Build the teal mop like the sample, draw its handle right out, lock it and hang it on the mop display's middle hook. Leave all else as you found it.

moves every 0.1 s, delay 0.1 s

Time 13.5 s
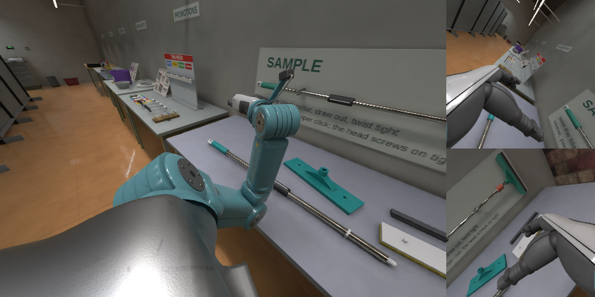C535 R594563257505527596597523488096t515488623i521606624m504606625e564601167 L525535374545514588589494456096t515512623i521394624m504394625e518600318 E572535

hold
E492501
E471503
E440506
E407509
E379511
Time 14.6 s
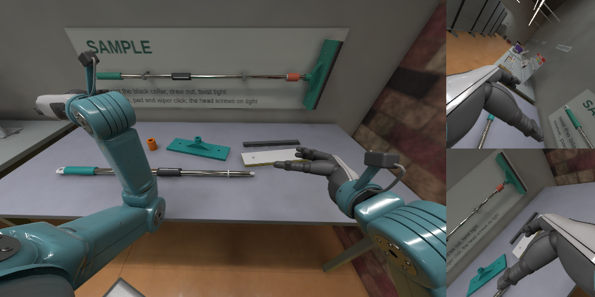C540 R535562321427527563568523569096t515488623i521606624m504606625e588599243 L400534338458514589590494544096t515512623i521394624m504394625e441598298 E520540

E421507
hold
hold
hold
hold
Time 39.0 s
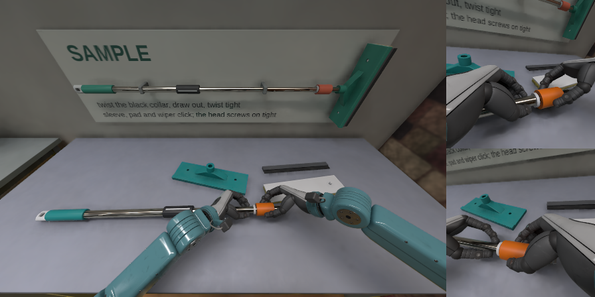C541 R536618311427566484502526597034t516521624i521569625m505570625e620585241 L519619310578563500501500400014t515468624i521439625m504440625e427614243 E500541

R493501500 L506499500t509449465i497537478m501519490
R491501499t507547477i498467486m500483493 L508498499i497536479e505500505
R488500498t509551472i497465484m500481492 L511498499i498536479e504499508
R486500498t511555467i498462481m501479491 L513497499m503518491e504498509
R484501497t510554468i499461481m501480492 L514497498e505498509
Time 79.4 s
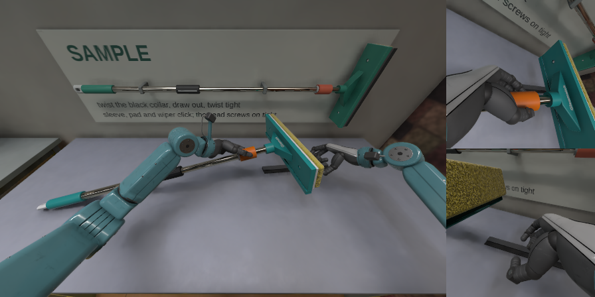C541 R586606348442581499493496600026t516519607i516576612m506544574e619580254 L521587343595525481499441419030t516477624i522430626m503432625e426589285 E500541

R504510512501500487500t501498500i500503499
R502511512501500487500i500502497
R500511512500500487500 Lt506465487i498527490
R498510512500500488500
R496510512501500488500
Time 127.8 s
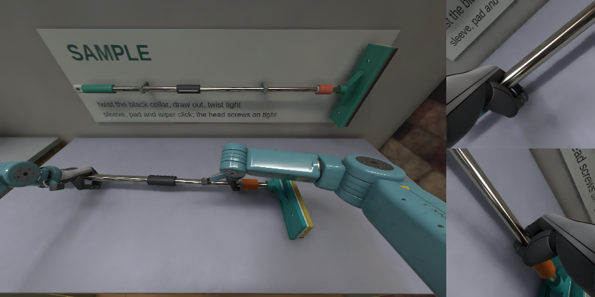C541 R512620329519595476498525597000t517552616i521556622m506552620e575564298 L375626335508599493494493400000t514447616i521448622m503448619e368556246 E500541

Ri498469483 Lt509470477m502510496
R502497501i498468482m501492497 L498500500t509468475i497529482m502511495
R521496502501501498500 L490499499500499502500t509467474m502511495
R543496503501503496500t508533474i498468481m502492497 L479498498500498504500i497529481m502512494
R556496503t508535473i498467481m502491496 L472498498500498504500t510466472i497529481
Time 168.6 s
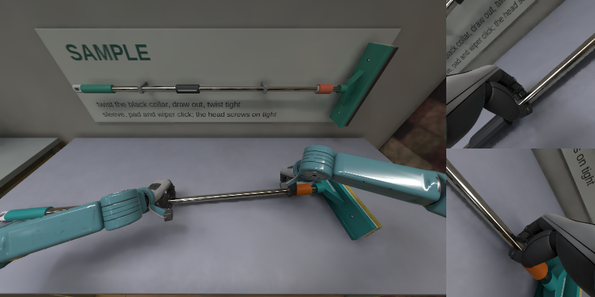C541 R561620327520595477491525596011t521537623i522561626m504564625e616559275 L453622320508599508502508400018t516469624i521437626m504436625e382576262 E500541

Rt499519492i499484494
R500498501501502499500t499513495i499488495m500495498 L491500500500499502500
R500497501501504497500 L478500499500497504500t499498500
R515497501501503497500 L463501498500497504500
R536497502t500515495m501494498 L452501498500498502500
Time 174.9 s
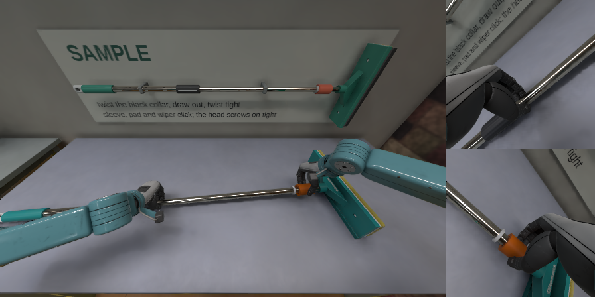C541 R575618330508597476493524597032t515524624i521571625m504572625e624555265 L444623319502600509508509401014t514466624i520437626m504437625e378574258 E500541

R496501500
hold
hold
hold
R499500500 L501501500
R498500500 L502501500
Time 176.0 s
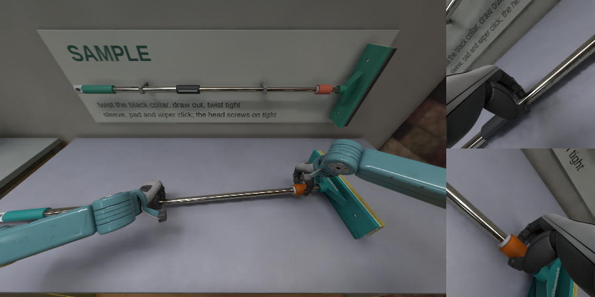C541 R573618330509597476494524597032t513524624i521571625m504572625e623556267 L445623319501600509509509401014t511466623i519437625m504436625e380576260 E500541

R486501499t508538484 L513500501
R487501499t507539484 L512499501t512464481
R488501499 L511498500t511465482i500527488
hold
hold
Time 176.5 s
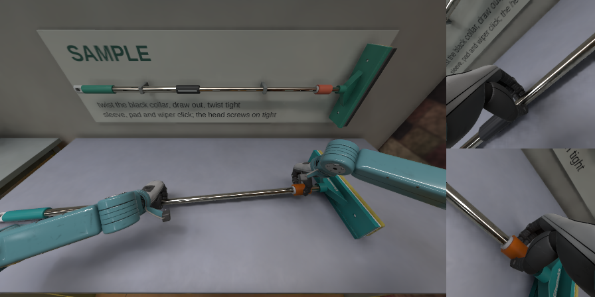C541 R571618329510597476495524597032t509524624i520571625m504572625e622557268 L447623319501600509510509401013t508465623i523438626m504437625e381577261 E500541

hold
R491500499t509534487i500477492m500489496 L508498500t511469486i496523490m501512495
R493500499t509531489i500479493m500490497 L507498500t510472488i496521491m501511496
R496500500499499501500t508529491i500480494m501491497 L503498500500501499500t510474489i498520492m500510496
R503502500499500499500t507527492i500482495m501492498 L497497501501499501500t504482492m500505498
R505503500t506526492i500483495m500493498 L495498501t501489496i501511496m500502500
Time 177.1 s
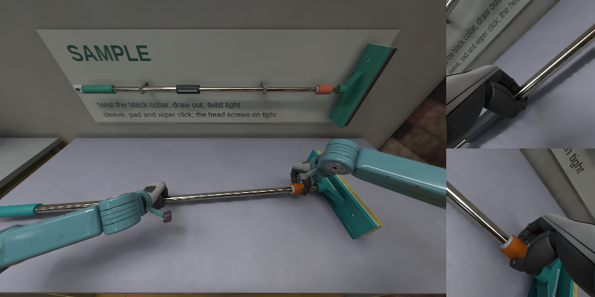C541 R570618330509597476494524597033t511523624i521570625m504572625e622556268 L448624319502600508509508401000t514454620i520446623m505445622e381577261 E500541

R506503499t505526493i499484496 L495499500500499501500t500490496
Rt504525493 L496498500
R505503500500501499500t503524493i499485496m500494498 Lt499489496i499510497m500502500
hold
Rt502524493 Lt498488495m500502499
L498498501i498511496m500503499
Rt501518496i499489497m500496499 Lt498488495
Rt500513497i499492498m500498499 Lt498488495
R505503500t500510498i499494499m500499500 Lt497488495
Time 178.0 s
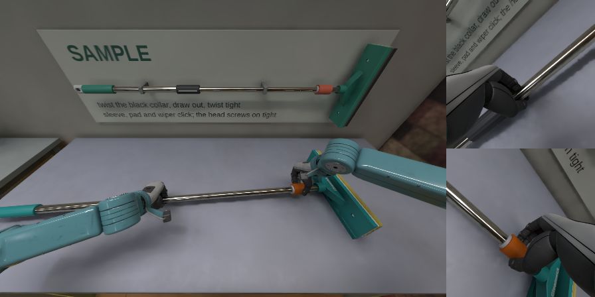C541 R571618330509597476494524597034t512523624i522571625m505572625e622556268 L447624319501600508510508401000t513456621i521446624m505447623e381577261 E500541

R507503500t499508499i499495499
R509503500t499506499i499496499m500499500
R510502500t499505499i499497499
R509501500t500505499i500497500m499500500
R507501500t500504499i500498500 Lt497487494
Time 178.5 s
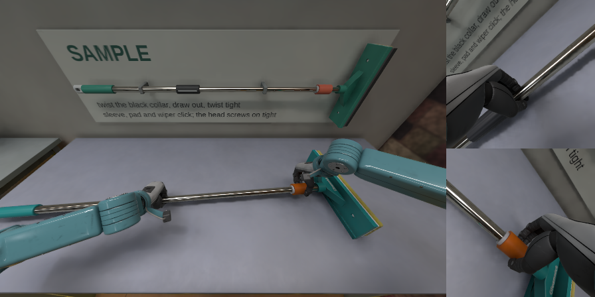C541 R574618330510597476495524597036t513522624i521572625m505573625e623556267 L447624319500600508510508401000t512456621i521447624m505447623e381577261 E500541

R505501500t500504500
hold
Rt500503500 Lt496487495
R502500500
hold
Rt499502500i500498500 Lt498490495i500509497
Rt500501500i500499500 Lt499497498i500503499m500501499
Rt500499500i500501500m500501500 Lt500501500i499500500m500499500
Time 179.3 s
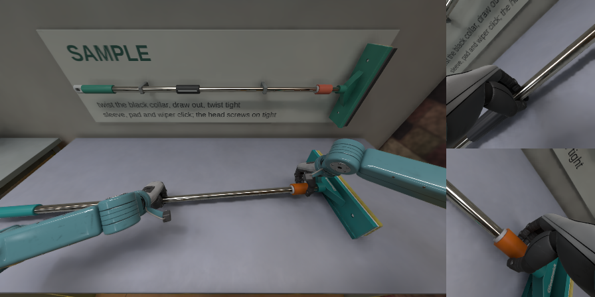C541 R575618330510597476495524597037t515521625i522572626m504573625e623556266 L446624319500600508511508401000t511456622i522446624m504446623e381577261 E500541

Rt500499500m500502500 Lt500501500i499499500
Rt500498500i500502500m500503500 Lt499501500i500498500m500498500
Rt500497500i500503500m500503500 Lt500501499i500498499m500497500
Rt500494500i500506500m500505500 Lt501504499i500495499m500493500
Rt500494500i500506500m500505500 Lt503513501i500488500m500486501
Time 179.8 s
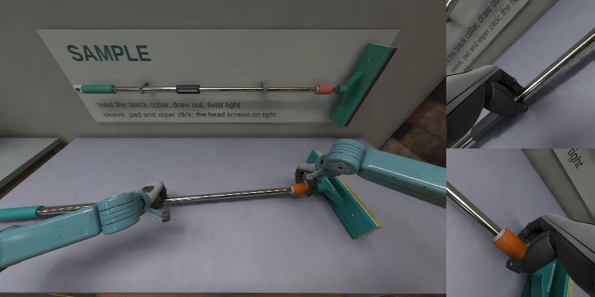C541 R575618330510597476495524597045t515517625i522576626m504577625e623556266 L446624319500600509511508401007t511463622i521441624m504441624e381577260 E500541

Rm500503500 Lt504522501i500480500m500479500
Ri499502500 Lt505523500i500479499m500479499
Lt502512500i500491500m500491500
Lt500502501i500500501m500500501
Lm500504501
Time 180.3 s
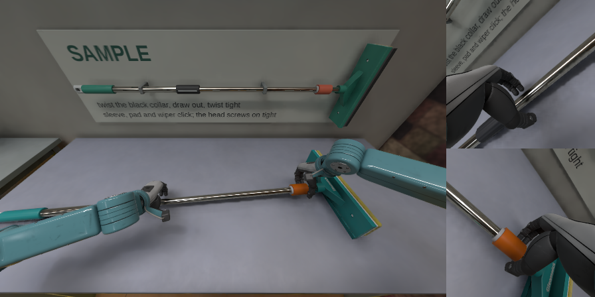C541 R575618330510597476495524597052t515513625i521580626m504580625e623556266 L446623319500600509511509401051t515486624i521420625m504420625e381577260 E500541

Lm500503501
Li500501500
hold
L500501500
hold
hold
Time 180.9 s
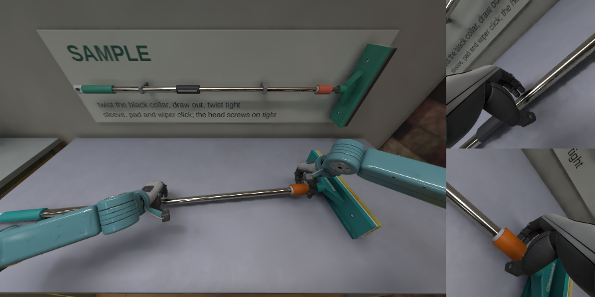C541 R575618330510597476495524597052t515513625i521580626m504580625e623556266 L446624319500600509511509401046t515484625i521423625m504423625e381577260 E500541

R500497501 L500501500
R499493502
R497483504
R494476506499500500500t501504500i500497500m500497500 L500501500
R487476506498499500500t501506500i500495500m500495500
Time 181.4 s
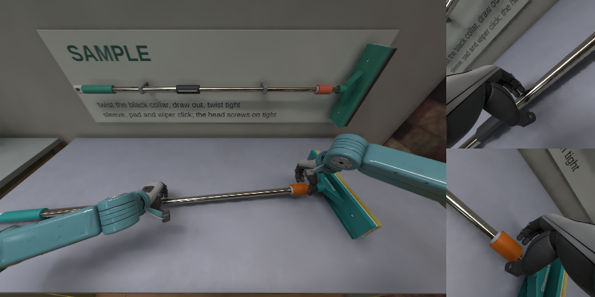C541 R574612331510597476495525597051t515514625i521580626m504580625e623554268 L446624319500600509511509401046t515484625i521423625m504423625e381577260 E500541

R478482504497499499500i500495500
R468492502496499498500t500505500i500495500m500495500e481498526 L500498500
R460499500495500498500t500504499i500497499m500499500 L500495499
R456504499494499498500t501513497i500491498m500496499 L500485498e498492505
R454505498494499497500t500502500i500498500m500499500 L500476498499500500500
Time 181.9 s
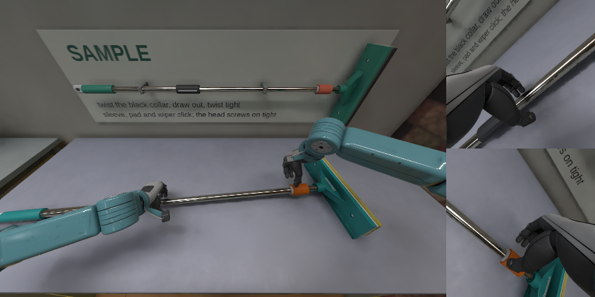C541 R559608332512594469494531595037t515522624i521573625m504574625e615553278 L446622319501600509510508401046t515484625i521423625m504423625e381577260 E500541

R454506499494499497500t500509498i500493499m500496499 L497475500496500499500
R453506499494499498500t499494501i500503501m500500501 L494481502492500498500
R453506498494499498500 L489490504488500496500
R454505498494499497500e456500523 L485497506484499495500
R454505498494499497500 L483501508482499495500
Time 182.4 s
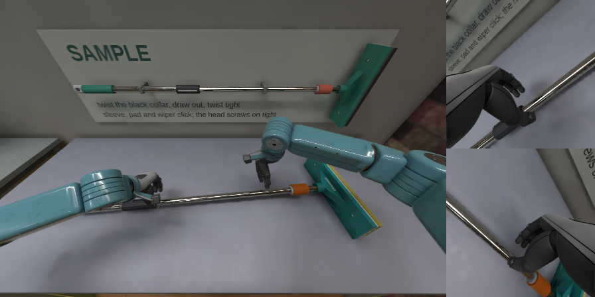C541 R532611331518589458494544590035t515522624i521571625m504572626e591557295 L442613319505600492511491401046t515484625i521423625m504423625e378569263 E500541

R454505499494499498500 L483502508482500494500
R454506498493499498500 L483502508482500494500
R454506498494499498500 L483503508482499494500
R455506498494499498500 L483503508482499494500
R459505499495499498500 L483503508482500495500
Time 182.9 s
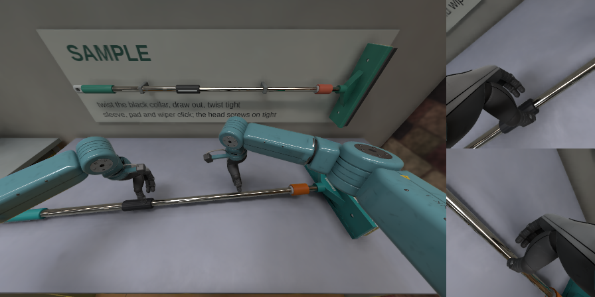C541 R508613329522582448495554584036t515521624i521572625m504572626e565558301 L434614322516590460509458410046t515484625i521423625m504423625e378566266 E500541

R469504499496499498500 L483503508482500495500
R480502499 L483503508482500495500
R491501500499500500500 L484503507482499495500
L485503506484499495500
L489503505488500496500
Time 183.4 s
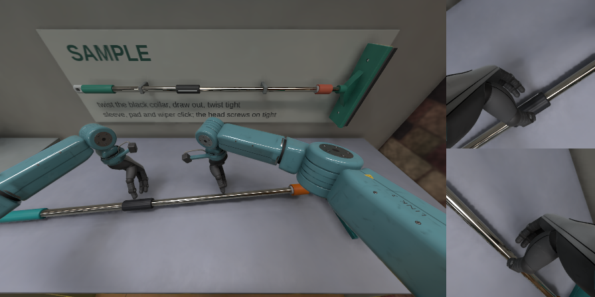C541 R499614329524580445496558581036t515521624i521572625m504572626e553558301 L425615325524571434504431428046t515484625i521423625m504423625e384566274 E500541

L493502503493500498500
L496501501496500500500
L498501500499500500500
hold
L500500500
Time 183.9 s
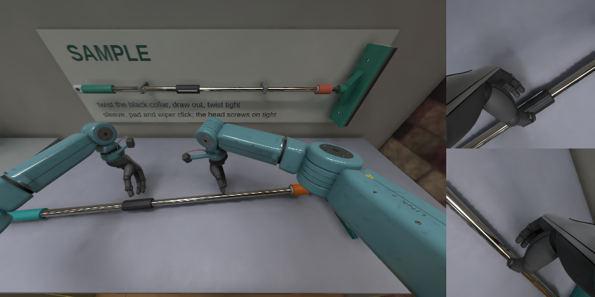C541 R499614329524580445495558581036t515521624i521572625m504572626e553558301 L423615326525565429503426433046t515484625i521423625m504423625e386567276 E500541

hold
R500501499t500503500i500498500m500498500 L500501500t500499500i500501500
R501504497t501512498i500493499m500495499 L501502499
R502508495t500503500i500498500m500498500 L501504496
R503512492t500499501 L501507494
R504515490501500500500 L501509492
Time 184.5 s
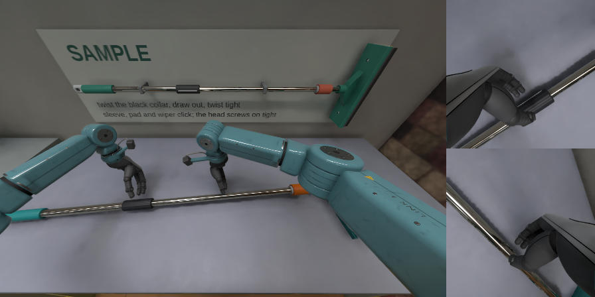C541 R500617327524580445495558581028t515526624i521568625m504569625e555560301 L424617325525566429503426433045t515483625i521423625m504423625e385567275 E500541

R504516489e509506499 L502510492
R504514490t500505500i500495500m500494500 L503510492
R503511492t500506500 L502510492
R502508494t500506500i500495500m500494500 L501509493t500495500i500505500m500505500
R501505497t500505500i500495500m500494500 L501507494
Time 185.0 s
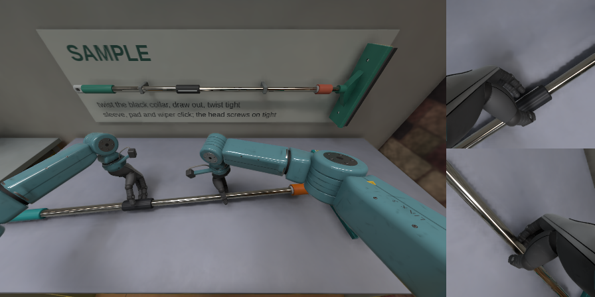C541 R501624322524580445496557582020t515530625i521564625m504564626e558563300 L424622320525566429503426433043t515482625i521425625m504424625e384569272 E500541

R500503498t500505500i500495500m500494500 L501505496t500495500i500505500m500505500
R500501499t500506500i500494500m500494500 L501503498t500495500i500505500m500505500
R500500500t500505500i500494500m500494500 L501502498t500495500i500505500m500505500
Rt500506500i500494500m500494500 L500501499t500501500i500505500m500505500
Ri500494500m500494500 Lt500498500i500501500m500501500
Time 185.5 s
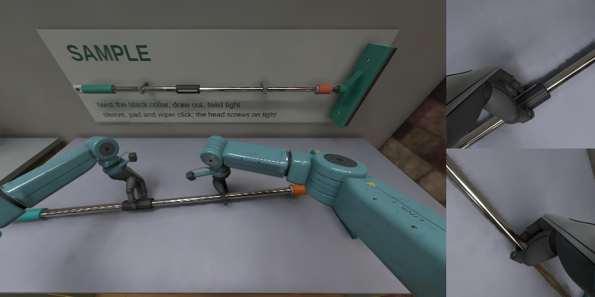C541 R501625322524580445496557582004t515536625i521556626m504555626e559564300 L425623319525566429503426433032t515478625i521431626m504431626e383570271 E500541

Rt500503499i500498499m500499499 Lt501486497i500507498m500503498
Rt501511496i500494497m501498498 Lt502475493i499513496m500506497
Rt502521491i499488494m501495496 Lt503469489i499518494m500509496
Rt503529486i499483492m501492495 Lt503471490
Rt503526488i499485493m500494497 Li499519494m500510497
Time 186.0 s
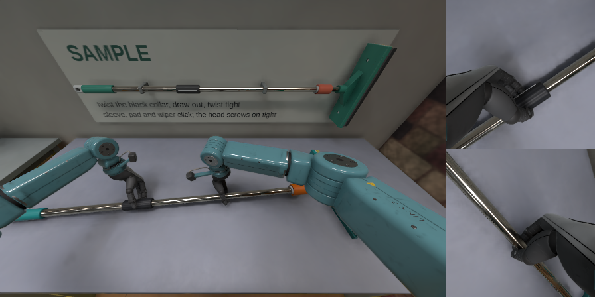C541 R501625321524580445495557582000t515542623i519552624m505549623e559564300 L425623319525566429503426433029t515475624i521431625m504431625e383570271 E500541

Rt503523489i500484493 Lm500511497
hold
Rt502522490 L500500499502500500500
Ri493486493 L501500499505500501500
L501500498510499501500
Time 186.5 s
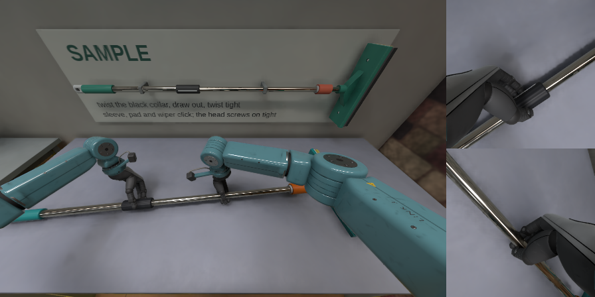C541 R502625322524580445497557582000t517543622i527551624m504547622e559564300 L425623319525568431503428431029t515476624i520431625m504431625e383569270 E500541

L500499497515499501500
L500499497518499502500
Ri492485493m500496498 L500499496519499502500e482488475
L501499496519499501500
L501499496519499501500
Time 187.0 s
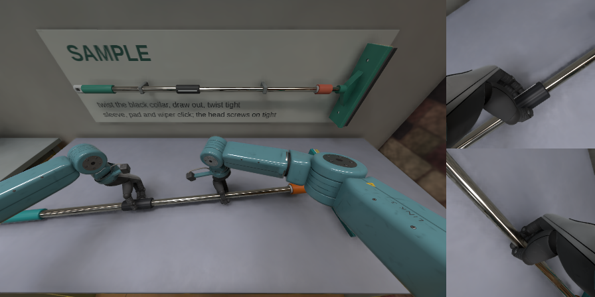C541 R502625322524580445496558582000t516544622i525551624m504547622e558564300 L425623319524586455506452412029t515476624i520431625m504431625e374565258 E500541

L500499496519499502500
Rt503520491i495483492m501495497 L500500496519499502500
L500500496519499501500
L500500495520499501500
L500501495520499502500
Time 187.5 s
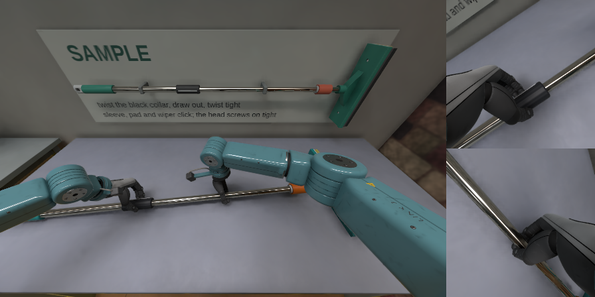C541 R501625321524580445496558582000t515544622i522552624m504547622e558564300 L425623318522596483508481402029t515475624i520431625m504431625e369561249 E500541

L500501495519499502500t502472491
L500501496519499502500
L500502496519500502500
L500502496519500501500
L500502495519499501500
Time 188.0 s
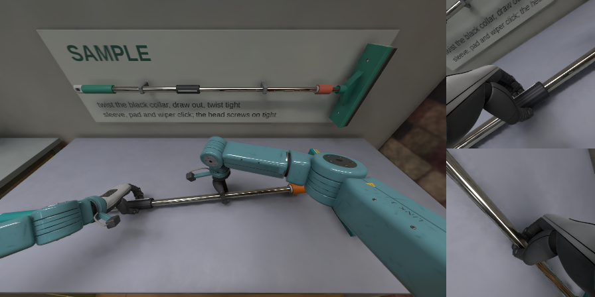C541 R501625321524580445495558582000t515544622i522552624m504547622e558564300 L425623318519596520508519402029t515475624i520431625m504431626e366556239 E500541

L500502495519499502500
Rt505520491m501495496 L500503496519499502500
L500503497518499501500
L500503497517499501500
L500503497513500501500
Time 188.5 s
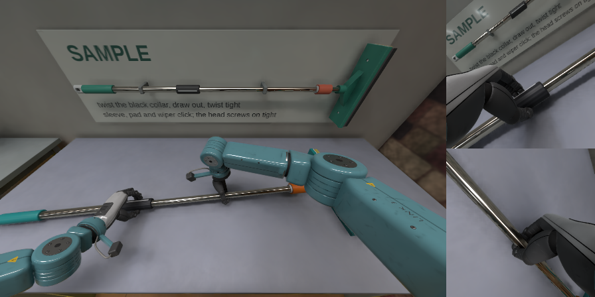C541 R501625321524580445495558582000t516543622i522552624m505547621e558564300 L425623317516585550509549414029t515475624i520431625m504431626e366560235 E500541

Rt504519492m500496498 L500502498508500501500
Ri498482491 L500502499504500500500
hold
Ri498483491m499495497
Rt505520491i500484492m499498499
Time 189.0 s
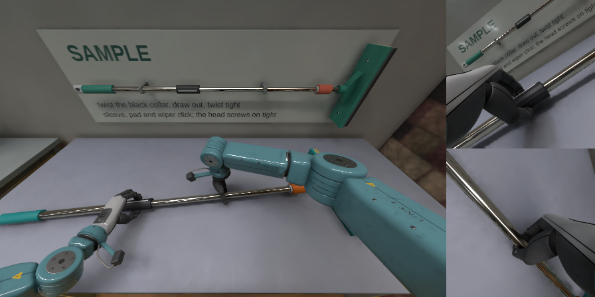C541 R501625321524580445495558582000t515543623i520552624m505547622e558564300 L425623317516581557509556418029t515475624i520431625m504431626e367562234 E500541

Rm500497499
Ri497484492m500497498 Lt500486497i500510498m500506498
Ri497483492 Lt501500500i500501500m500501500
Lt500501500i500499500m500499500
Rm501496498 Lt500501500i500499500m500499500
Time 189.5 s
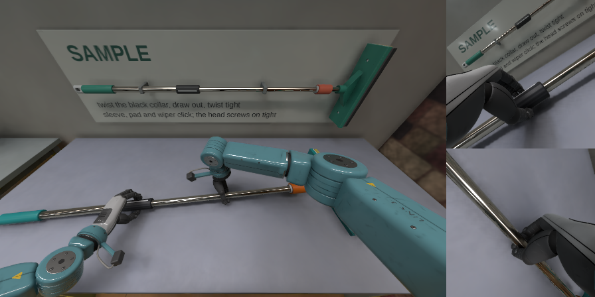C541 R502625322524580445496557582000t516543622i523551624m504547622e559564300 L425623317516581557509556418032t515477624i520429626m503430626e367562234 E500541

Ri497483491 Lt500502500i500499500m500498500
Rt504519492 Lt500503500i500498500m500498500
Rm500496497 Lt500506500i500494499m500494499
Rt504519492i498483492 L500500500i501494499m501494499
Li501496499m501497499
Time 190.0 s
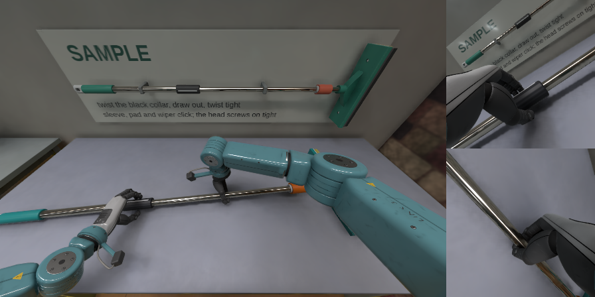C541 R502625322524580445496557582000t516544622i521552624m505547622e558564300 L425624317516581556509556417044t515482624i520423625m504423625e367562234 E500541

Rm500495497 Li501501500
Rt503518492i497482491 Lm500501500
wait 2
L500499500498500500500m500501500
Rm501494496 L500499501494500500500
L500499502489500499500
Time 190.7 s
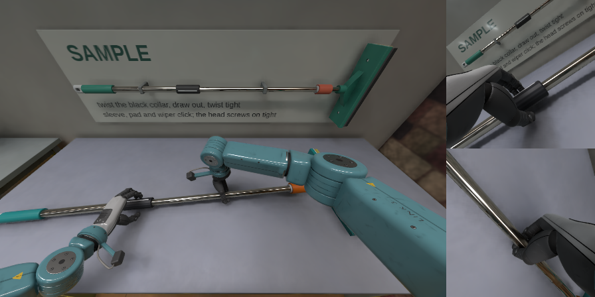C541 R501625322524580445496557582000t516544622i521552624m504547621e558564300 L425623317516582555509554416045t515483624i521423625m504423625e367561234 E500541

Rt503517493 L499499503485501499500
L499498503483501499500
L500498503481501499500
L500498503480500498500
L500499503482500498500t501495500i500504500m500505500
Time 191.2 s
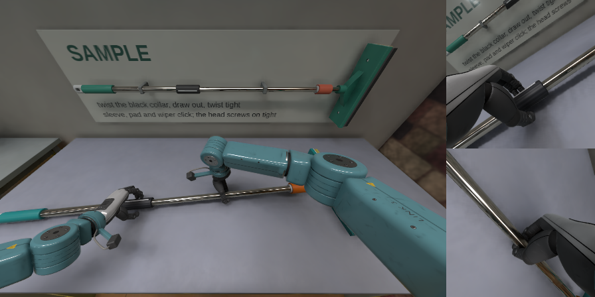C541 R501625322524580445496558582000t516544622i521552624m504546621e558564300 L425623317517593532508531405044t515483624i521424625m504424625e366557237 E500541

L500500502484501498500
Rm501493496 L500500501488501499500i500504500m500505500
L500500500494500499500t500496500i500499500m500499500
L500500499i500499500m500499500
Rm501493495 Lt500497500
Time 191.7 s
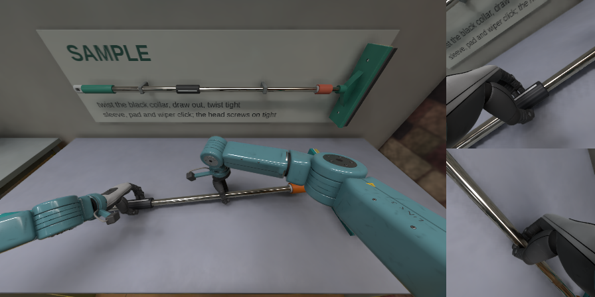C541 R501625322524580445496558582000t515544622i521552624m504546621e558564300 L425623318520598509508507401036t515477624i521426625m504427625e366556240 E500541

Rt503517493 Lt500496500
hold
Rm499496497 L500500500t500501500
Lt501491498i500507499m500504499
Lt502480494i499514497m500508498
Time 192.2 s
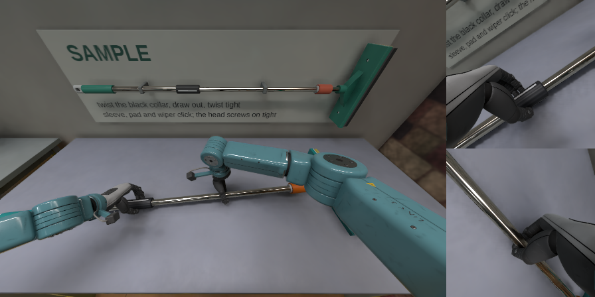C541 R502625322524580445496558582000t516543623i521552624m506546621e558564300 L425623318520598509508507401034t515475624i521426625m504426625e366556240 E500541

Rm499494496 Lt502473491i499518496m500510497
hold
Rm501493495 Lt502474491i500518495m500510497
Rt503516493m502491494 L500500499502500501500
L500500499506500501500
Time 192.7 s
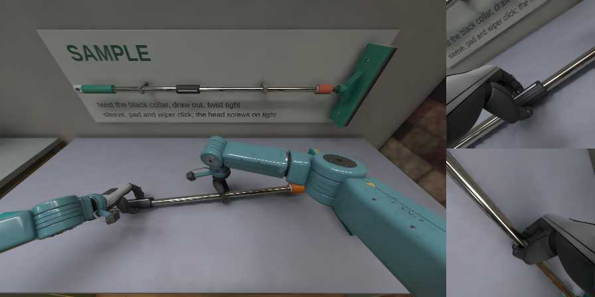C541 R501625322524580445496558582000t515544622i521552624m503546621e558564300 L425623318520598509508508401029t515473624i521428625m504428625e366557240 E500541

L500501498511500501500
Rm501493495 L500500497515499501500
Rm500494496 L500501496518499502500
Rm501493495 L500501496519499502500
L501501496520500502500
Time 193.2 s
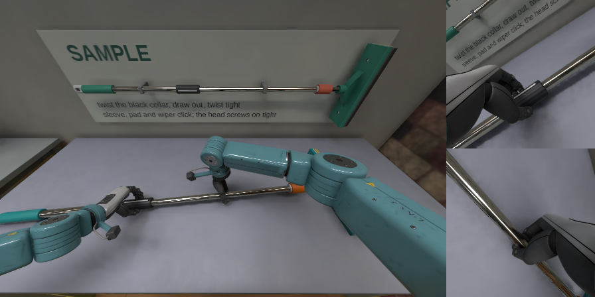C541 R501625322524580445496558582000t516543623i521552624m505545620e558564300 L425624317517593532509531405029t516472624i521428625m504429625e366558236 E500541

Rm500494496 L501500497520500501500e502510495
Rm501492495 L500500497520500502500
L500500497521499502500
Rm501493495 L501501497520499502500
Rt502518493m500495497 L501501497518500502500
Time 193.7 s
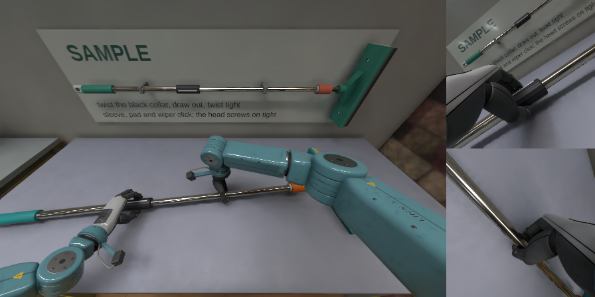C541 R501625322524580445495557582000t516542623i521550624m505544620e559564300 L425624317515577562509561422025t515470623i521429625m504431625e368566233 E500541

Rm500494496 L501500498514500501500
L501500498509500501500
L501498499505500501500
Rm499496497 Lt502477492i499519495m501508498
Rm499497498
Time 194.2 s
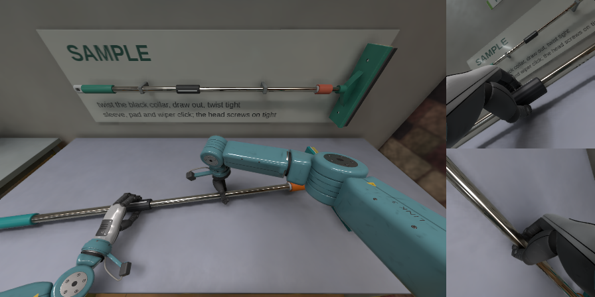C541 R501625322524580445495557582000t516542623i521550623m506544620e559564300 L425624316513565575508574434022t515469623i521431624m504433624e370571232 E500541

Rm500495496
Rm501493495 Lt502477492i499517495m500506498
Rt504524489i499488494m500501502 Lt501492498i500506499m500501500
L500499499t500506501i500495501m500496501
Rm500500501 L500499497499499500500t500507501i500494501m500494501
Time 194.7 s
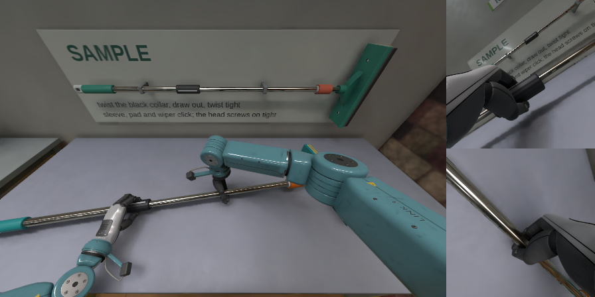C541 R501624322524580446495557582000t516544623i525548623m505545621e559564300 L425624316513565575508575434009t516462622i521436624m505439623e370571232 E500541

Rm500498499 L500499495499498500500t500506501i500495500m500494501
L500499495498498500500t500504500i500496500
Rt502518491i493488494 L500499495497498500500t500503500i500497500m500497500
L500499496495498499500t500511501i500492501m500492501
Rt503517491i494487494 L500498498492498499500t500514501i501490501m500491501
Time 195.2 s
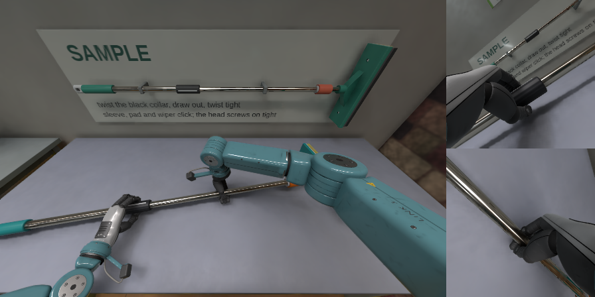C541 R501625322524580445496557582000t515548621i525549623m504546622e558564300 L425624314511567573511572432027t515472623i521428625m505431624e370570231 E500541

Rt504516492i495485493 L500498500488499499500t500511501i500494500
Ri497482491 L499498502485500498500t500504501i501500500m500498501
Rt505515493i499479490 L499498502482501497500i500503500
Ri498480490 L499498503481501497500t500499500i500503500
L500497503481501498500
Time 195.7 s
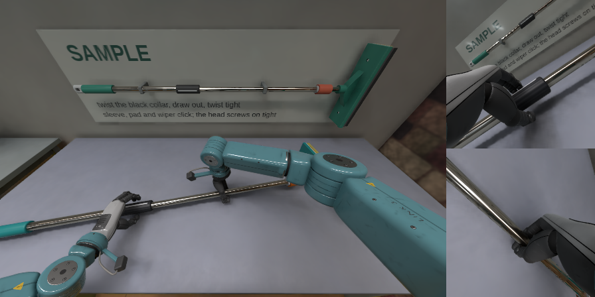C541 R502625322524580445496558582000t514549621i522552625m504546622e558564300 L425623314513583553513552416045t515483625i521423625m504424625e367561234 E500541

L500498503481501498500
L499498503481500497500
Rt504515493 L499499503481500497500
L500499502484501498500t500496500i500504500m500505500
L500499501490501498500
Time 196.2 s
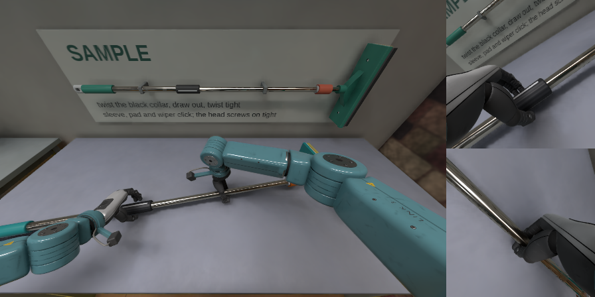C541 R502625322524580445496558582000t514548621i521552625m504546622e558564300 L425623315517595526514524404044t515483624i521424625m504424626e366556237 E500541

Lt500496500i500504500m500505500
L500500499t500501500i500504500m500505500
Lt500502500i500504500m500505500
Rt503514493 Li500504500m500506500
Li500504500m500506500
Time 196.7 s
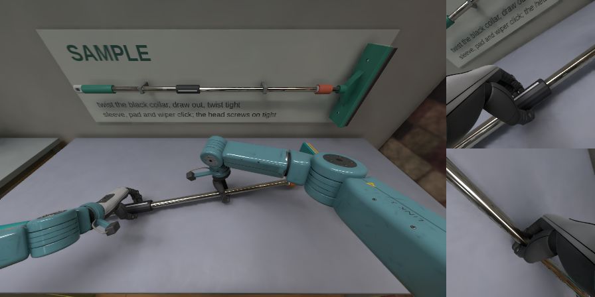C541 R501625322524580445496558582000t514548621i521552625m504546622e558564300 L425623315519597517513515402034t515481624i521431625m505433626e366555238 E500541

Li500504500m500506500
Li500504500m500506500
Li500504500m500506499
R500498501501500500500t503514494i498480490 L500500500499500500500i500504500m500500499
R500498501 Li500505500
